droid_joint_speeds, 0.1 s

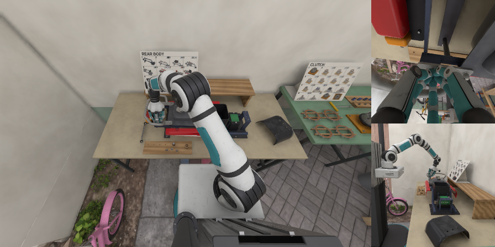R joints -36 50 76 13 72 165, 493 378 198, -37 0 -93, -67 -70 26, 3, tips 0 -10 145, 10 -4 146, 5 8 147, -6 7 148, -9 -3 147. Torso joints 713. Base. Head 0 57. Camera 12 188 906, 54 0 -84, 0 -100 0

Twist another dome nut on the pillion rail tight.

[-0.01, -0.01, -0.01, -0.03, 0.03, -0.04, 1.00, 0.000, -0.045, 0.026, 0.074, -0.029, 0.046, 0.038, 0.068, 0.048, -0.067, 0.088, 0.065, -0.088, -0.021, 0.049, 0.000, 0.000, 0.000, 0.00, 0.00, 0.00]
